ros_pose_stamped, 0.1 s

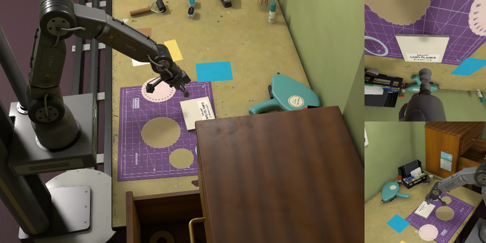R 526 46 108, 39 0 -92, -30 94 -13, 40. Base. Camera 452 -1055 1301, 3 64 -77, 99 -11 -5
pose: {position: {x: 0.5258, y: 0.0465, z: 0.1082}, orientation: {x: -0.164, y: 0.966, z: -0.032, w: 0.197}}
gripper: {position: 0.0400}
base: {forward: 0.0000, left: 0.0000, turn_left: 0.000}

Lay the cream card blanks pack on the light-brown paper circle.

pose: {position: {x: 0.5385, y: 0.0376, z: 0.0942}, orientation: {x: -0.087, y: 0.973, z: -0.007, w: 0.212}}
